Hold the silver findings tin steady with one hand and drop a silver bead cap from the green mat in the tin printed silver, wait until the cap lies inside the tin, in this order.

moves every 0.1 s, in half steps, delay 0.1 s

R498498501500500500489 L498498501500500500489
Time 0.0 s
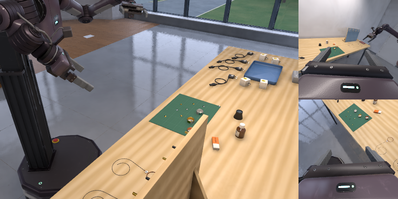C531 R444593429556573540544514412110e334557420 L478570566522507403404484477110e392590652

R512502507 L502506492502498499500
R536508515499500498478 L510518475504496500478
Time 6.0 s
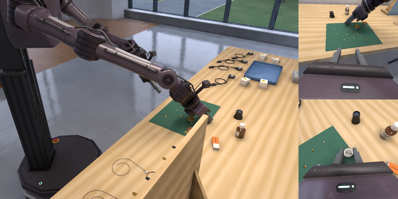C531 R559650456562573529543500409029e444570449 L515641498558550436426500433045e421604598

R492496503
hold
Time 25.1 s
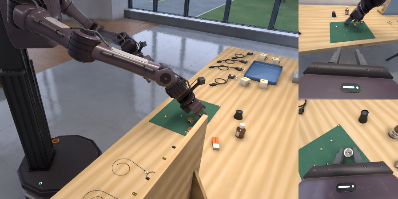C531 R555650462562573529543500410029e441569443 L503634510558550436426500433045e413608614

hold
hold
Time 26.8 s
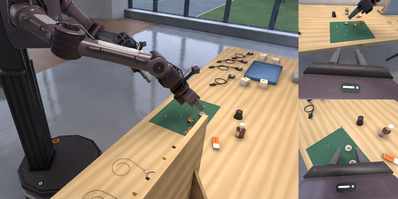C531 R546635458562573529542500409045e432562429 L503634510558550436426500433045e413608614

R459450484
R470468491
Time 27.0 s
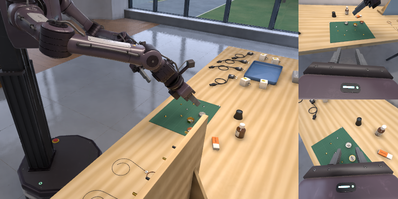C531 R541629456562573529542500409045e427558423 L503634510558550436426500433045e413608614

R486486497
hold
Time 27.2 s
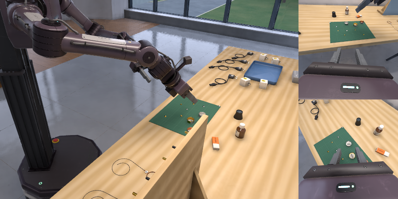C531 R539626455562573529542500409045e423557421 L503634510558550436426500433045e413608614

R498498501
hold
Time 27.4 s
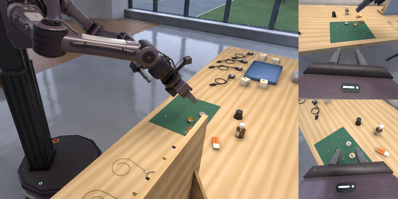C531 R539626455562573529542500409045e423557421 L503634510558550436426500433045e413608614

hold
hold
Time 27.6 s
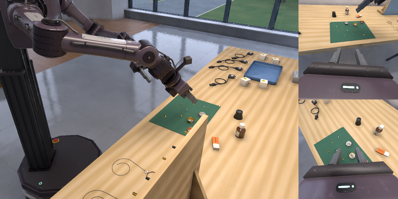C531 R539626455562573529542500409045e423556420 L503634510558550436426500433045e413608614

hold
hold
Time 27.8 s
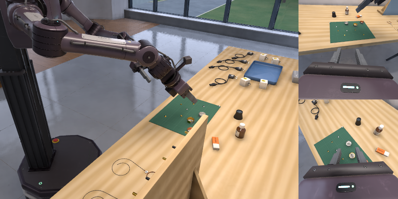C531 R539626455562573529542500409045e423556420 L503634510558550436426500433045e413608614

hold
hold
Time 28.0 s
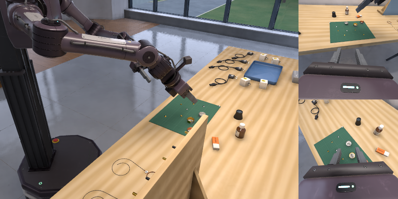C531 R539626455562573529542500409045e423556420 L503634510558550436426500433045e413608614

hold
hold
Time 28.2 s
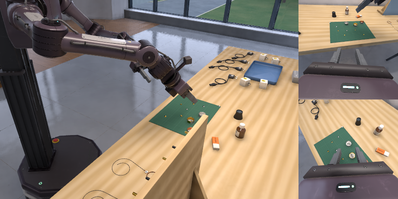C531 R539626455562573529542500409045e423556420 L503634510558550436426500433045e413608614

done
